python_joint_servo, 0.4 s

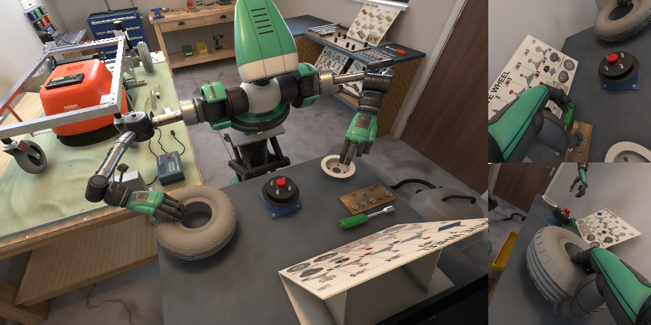R joints 115 95 -97 80 143 -88 -84, 439 -475 74, 10 29 -95, 34 89 31, 78, tips 16 3 124, 20 102 125, 4 91 126, -12 94 122, -28 93 108. L joints 127 55 -89 106 105 -67 5, 527 112 185, 1 -1 -100, -65 76 -1, 44, tips 16 -17 124, 23 -76 125, 6 -76 125, -10 -40 66, -22 -39 59. Torso joints 147. Base. Camera 939 -349 690, -70 20 -69, 34 94 -7
right.servo_j([2.012, 1.656, -1.691, 1.392, 2.499, -1.528, -1.463])
right.gripper.move(0.078)
right.move_thumb(0.016, 0.003, 0.124)
right.move_index(0.020, 0.102, 0.125)
right.move_middle(0.004, 0.091, 0.126)
right.move_ring(-0.012, 0.094, 0.122)
right.move_little(-0.028, 0.093, 0.108)
left.servo_j([2.222, 0.956, -1.550, 1.857, 1.839, -1.174, 0.080])
left.gripper.move(0.044)
left.move_thumb(0.016, -0.017, 0.124)
left.move_index(0.023, -0.076, 0.125)
left.move_middle(0.006, -0.076, 0.125)
left.move_ring(-0.010, -0.040, 0.066)
left.move_little(-0.022, -0.039, 0.059)
torso.move(0.147)
base.move(0.000, 0.000, 0.000)

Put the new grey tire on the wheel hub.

right.servo_j([2.014, 1.663, -1.689, 1.384, 2.539, -1.533, -1.478])
right.gripper.move(0.063)
right.move_thumb(0.017, 0.044, 0.118)
right.move_index(0.021, 0.087, 0.128)
right.move_middle(0.004, 0.082, 0.125)
right.move_ring(-0.012, 0.090, 0.122)
right.move_little(-0.028, 0.095, 0.107)
left.servo_j([2.220, 0.962, -1.551, 1.862, 1.838, -1.172, 0.080])
left.move_thumb(0.015, -0.016, 0.125)
left.move_index(0.024, -0.076, 0.125)
left.move_little(-0.021, -0.039, 0.059)
